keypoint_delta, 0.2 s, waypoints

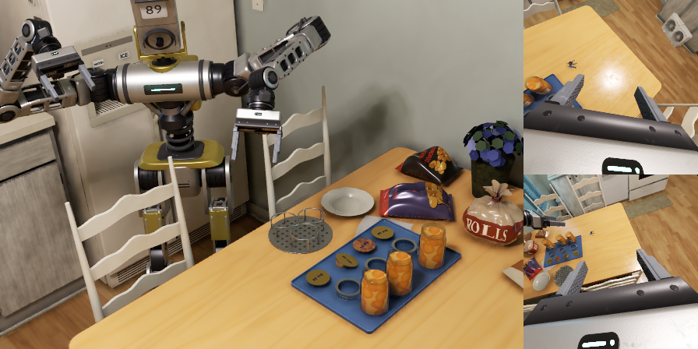R -511 556 1446, 52 57 -64, -78 0 -63, 88. L -58 710 1323, -15 70 -70, -99 -5 15, 91. Base. Camera 1148, -3 50 87, 100 6 0

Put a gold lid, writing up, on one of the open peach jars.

R500500500499500499499500499 L600541522478456483474484478
